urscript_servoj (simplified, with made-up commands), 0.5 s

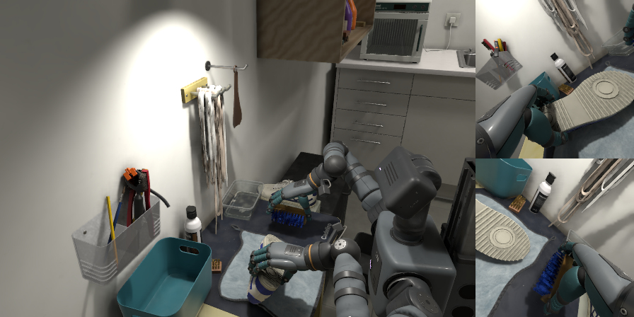R joints 125 50 -76 130 -88 103 -96, 353 -133 69, 7 0 -100, 99 -10 7, 96, tips 3 -8 122, 21 118 117, 3 113 122, -16 111 118, -27 97 106. L joints 119 60 -77 142 68 -83 75, 393 114 73, 42 -8 -90, -89 16 -43, 60, tips 15 -8 125, 21 -82 126, 4 -84 125, -13 -85 122, -27 -80 109. Torso joints 349. Camera 317 808 766, 18 -87 -46, -98 -19 -3
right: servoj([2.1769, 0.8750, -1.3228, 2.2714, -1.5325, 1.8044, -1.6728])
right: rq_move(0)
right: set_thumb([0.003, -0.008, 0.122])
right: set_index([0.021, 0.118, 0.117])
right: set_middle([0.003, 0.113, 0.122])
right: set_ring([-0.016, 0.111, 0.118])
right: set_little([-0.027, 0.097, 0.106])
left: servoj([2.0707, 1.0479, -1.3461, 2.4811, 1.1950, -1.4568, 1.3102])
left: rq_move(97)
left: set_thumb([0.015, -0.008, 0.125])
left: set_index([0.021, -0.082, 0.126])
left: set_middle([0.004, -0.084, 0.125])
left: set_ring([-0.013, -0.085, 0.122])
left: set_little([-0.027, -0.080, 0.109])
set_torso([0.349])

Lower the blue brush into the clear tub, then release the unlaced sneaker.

right: servoj([2.4610, 0.8076, -1.6102, 2.0896, -1.5442, 1.7993, -1.5193])
right: rq_move(4)
right: set_thumb([0.001, 0.021, 0.125])
right: set_index([0.021, 0.118, 0.116])
right: set_middle([0.005, 0.098, 0.125])
right: set_ring([-0.015, 0.094, 0.121])
right: set_little([-0.027, 0.098, 0.105])
left: servoj([2.0703, 1.0476, -1.3469, 2.4839, 1.1915, -1.4588, 1.3147])
left: rq_move(136)
left: set_thumb([0.017, -0.017, 0.125])
left: set_index([0.020, -0.078, 0.125])
left: set_middle([0.004, -0.081, 0.125])
left: set_ring([-0.013, -0.084, 0.122])
left: set_little([-0.027, -0.079, 0.109])
